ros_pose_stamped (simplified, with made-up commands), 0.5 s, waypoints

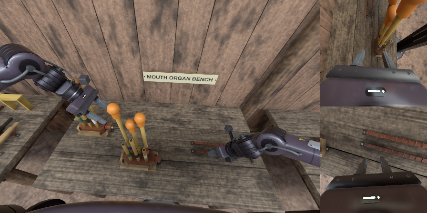R 390 -246 97, 22 25 -94, 33 -93 -17, 39. L 421 248 322, -3 -59 -81, -100 4 1, 52. Base. Camera 132 6 731, 65 5 -76, 8 -100 0
right_pose: {position: {x: 0.3897, y: -0.2464, z: 0.0970}, orientation: {x: -0.973, y: -0.154, z: -0.132, w: 0.109}}
right_gripper: {position: 0.0387}
left_pose: {position: {x: 0.4215, y: 0.2483, z: 0.3219}, orientation: {x: 0.659, y: -0.684, z: 0.213, w: 0.228}}
left_gripper: {position: 0.0525}
base: {forward: 0.0000, left: 0.0000, turn_left: 0.000}

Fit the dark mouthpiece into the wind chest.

right_pose: {position: {x: 0.4391, y: -0.4263, z: 0.0811}, orientation: {x: -0.991, y: -0.029, z: 0.125, w: 0.024}}
left_pose: {position: {x: 0.4213, y: 0.2481, z: 0.3218}, orientation: {x: 0.659, y: -0.684, z: 0.212, w: 0.228}}
